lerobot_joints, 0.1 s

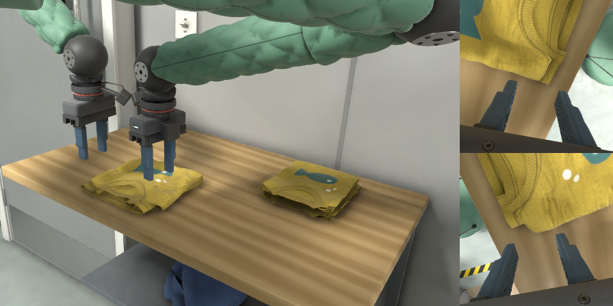R joints 86 40 -111 123 74 -72 1, 585 -94 914, 0 0 -100, 100 -8 0, 46. L joints 99 34 -127 125 77 -60 8, 568 91 915, 0 0 -100, -100 -9 0, 46. Torso joints 782. Base. Camera -13 -658 1283, 78 51 -37, 56 -82 5
{"right_j1.pos": 86.4, "right_j2.pos": 39.8, "right_j3.pos": -111.2, "right_j4.pos": 122.9, "right_j5.pos": 73.6, "right_j6.pos": -72.0, "right_j7.pos": 1.0, "right_grip.pos": 42, "left_j1.pos": 99.4, "left_j2.pos": 34.0, "left_j3.pos": -126.7, "left_j4.pos": 124.9, "left_j5.pos": 76.9, "left_j6.pos": -60.1, "left_j7.pos": 7.5, "left_grip.pos": 42, "t1.pos": 781.8, "forward.pos": 0.0, "left.pos": 0.0, "turn_left.pos": 0.0}

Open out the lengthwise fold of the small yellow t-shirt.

{"right_j1.pos": 86.3, "right_j2.pos": 39.1, "right_j3.pos": -111.5, "right_j4.pos": 122.5, "right_j5.pos": 73.5, "right_j6.pos": -71.6, "right_j7.pos": -2.2, "right_grip.pos": 42, "left_j1.pos": 99.3, "left_j2.pos": 33.0, "left_j3.pos": -127.0, "left_j4.pos": 124.5, "left_j5.pos": 76.9, "left_j6.pos": -59.5, "left_j7.pos": 4.1, "left_grip.pos": 42, "t1.pos": 780.5, "forward.pos": 0.0, "left.pos": 0.1, "turn_left.pos": 0.0}
